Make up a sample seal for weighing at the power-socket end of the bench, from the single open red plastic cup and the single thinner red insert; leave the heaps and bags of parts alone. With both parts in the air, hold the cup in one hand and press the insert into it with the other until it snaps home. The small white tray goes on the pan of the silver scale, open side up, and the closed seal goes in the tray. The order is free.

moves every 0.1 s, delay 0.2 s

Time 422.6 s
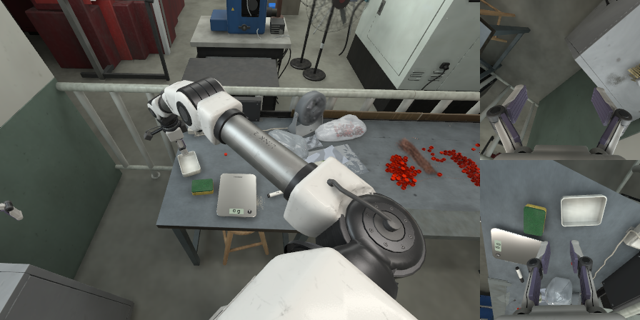C551 R445666400513599505463500593032e483572345 L350634302500600500427500432096e396536253

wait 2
R502500498
R502502498
R501505498e500516500 Le499508501
R501508499e500519500 Le500510500
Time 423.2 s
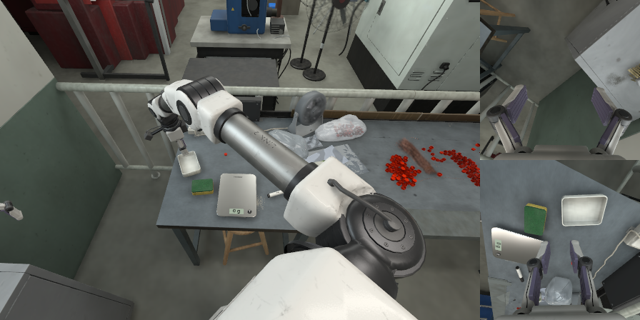C551 R445666400513599505463500593032e483572345 L350634302500600500427500432096e396536253

R501511498e500522500 L501498499e501512499
R502513498e500523500 Le502513498
R502516498e500526500 Le502514498
R502518499e500528500 Le502515498
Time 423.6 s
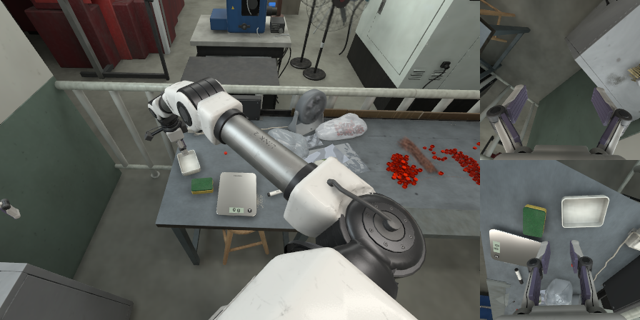C551 R445667400513599505463500593032e483573345 L350630302500600500427500432096e397534251

R501519499e500530500 Le502516498
R501521498e500531500 Le502518498
R501521498e499531500 Le502518498
R501521498e500530500 L501499499e502518498
